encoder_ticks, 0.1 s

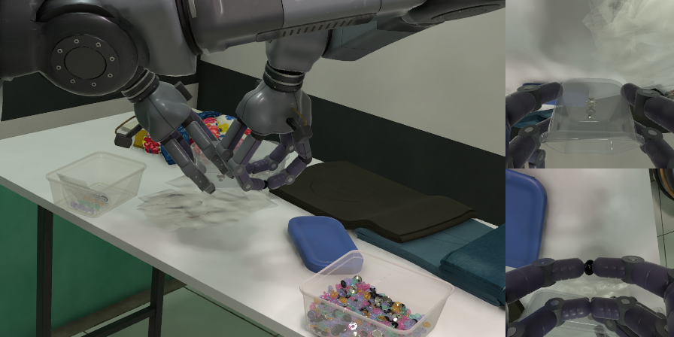R joints 24 109 -44 111 -75 55 69, 489 -463 131, 19 9 -98, -44 90 0, 6, tips 22 -13 155, 22 12 156, -22 8 155, -22 -8 155. L joints 82 -3 -102 79 82 -35 -86, 584 -399 114, 10 -67 -73, 99 14 0, 60, tips 23 41 175, 22 -38 175, -22 -44 175, -22 47 175. Torso joints 542. Camera -743 -306 626, 93 -11 -36, -8 -99 10
2324,3288,1544,3306,1199,2677,2833,6,22,-13,155,22,12,156,-22,8,155,-22,-8,155,2985,2008,892,2949,2977,1653,1066,60,23,41,175,22,-38,175,-22,-44,175,-22,47,175,542

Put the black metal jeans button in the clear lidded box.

2318,3265,1628,3285,1189,2757,2891,0,22,-12,155,22,7,153,-22,5,153,-22,-5,153,2984,2008,892,2948,2978,1654,1065,46,22,17,169,25,1,162,-19,-2,162,-19,2,161,541
